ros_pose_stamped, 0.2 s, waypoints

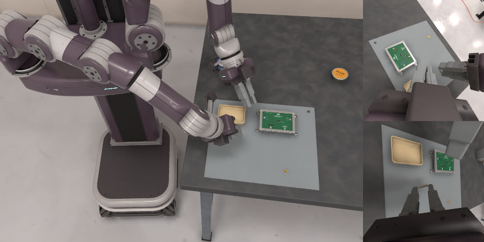R 244 434 70, -29 52 -80, -1 84 54, 25. L 167 483 129, 56 36 -74, 63 -77 10, 12. Camera 809 336 999, -55 -6 -83, 0 100 -6
right_pose: {position: {x: 0.2442, y: 0.4341, z: 0.0700}, orientation: {x: 0.045, y: -0.949, z: -0.279, w: 0.142}}
right_gripper: {position: 0.0251}
left_pose: {position: {x: 0.1669, y: 0.4828, z: 0.1291}, orientation: {x: -0.873, y: -0.331, z: -0.352, w: 0.074}}
left_gripper: {position: 0.0120}

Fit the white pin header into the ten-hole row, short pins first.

right_pose: {position: {x: 0.2136, y: 0.4502, z: 0.0652}, orientation: {x: -0.133, y: -0.917, z: -0.282, w: 0.247}}
right_gripper: {position: 0.0239}
left_pose: {position: {x: 0.1685, y: 0.4814, z: 0.1176}, orientation: {x: -0.871, y: -0.331, z: -0.354, w: 0.075}}
